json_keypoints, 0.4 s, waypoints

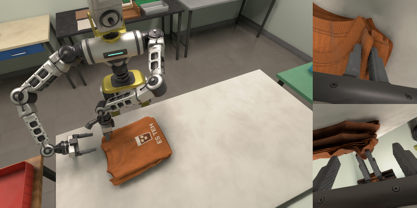R 350 -245 70, -14 92 -38, -99 -16 0, 90. L 348 -159 77, 21 -17 -96, -97 -19 -17, 14. Base. Camera 862 19 912, -61 14 -78, 27 96 -4
{"right": {"points": [367.7, -355.1, 115.6, 404.8, -236.7, 70.6, 296.1, -253.8, 70.4]}, "left": {"points": [323.6, -138.5, 192.8, 331.9, -162.4, 74.3, 364.7, -156.1, 80.2]}, "base": [0.0, 0.0, 0.000]}

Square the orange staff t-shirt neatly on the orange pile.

{"left": {"points": [323.6, -138.7, 195.0, 334.8, -162.0, 76.9, 361.8, -156.8, 81.8]}, "base": [-0.2, 0.0, 0.000]}
